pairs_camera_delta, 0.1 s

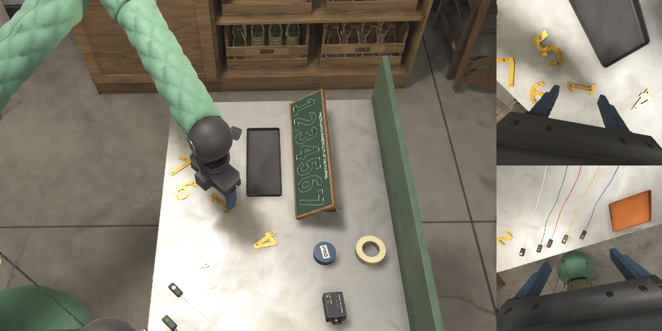R -175 357 843, 3 56 83, -8 83 -56, 110. L -68 64 1200, 3 56 83, 71 57 -41, 72. Camera 1071, -3 -56 -83

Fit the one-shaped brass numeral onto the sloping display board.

R: position x=+0 y=-1 z=+0 rotation rx=+0.0 ry=+0.1 rz=+0.0 | L: position x=+0 y=-1 z=-1
